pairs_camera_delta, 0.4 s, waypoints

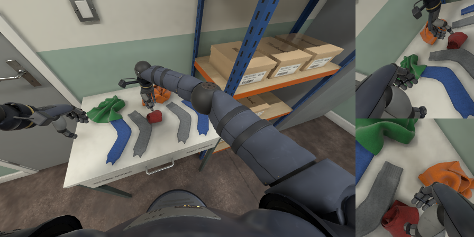R -155 -62 671, 26 86 45, -46 -29 84, 41, tips 15 18 124, 21 75 125, 4 74 125, -13 74 122, -28 74 110. L -365 33 439, 0 62 79, -7 78 -62, 50, tips 15 -14 125, 21 -79 126, 3 -79 125, -13 -80 122, -28 -82 109. Base. Head -5 52. Camera 1358, 0 -62 -79

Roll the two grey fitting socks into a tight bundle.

R: position x=+3 y=-12 z=-22 rotation rx=+8.2 ry=-4.4 rz=+3.4 grip=-1 thumb thumb_x=+0 thumb_y=+0 thumb_z=+0 index index_x=+0 index_y=+0 index_z=+0 middle middle_x=+0 middle_y=+1 middle_z=+0 ring ring_x=+0 ring_y=+1 ring_z=-1 little little_x=+0 little_y=+3 little_z=-1 | L: position x=+0 y=+0 z=+0 grip=-1 thumb thumb_x=+0 thumb_y=+1 thumb_z=+0 index index_x=+0 index_y=+0 index_z=+0 middle middle_x=+0 middle_y=+0 middle_z=+0 little little_x=+0 little_y=+0 little_z=+0 | base forward=+0 left=+0 turn_left=+0.0 | head pan=+0.1 tilt=+0.0
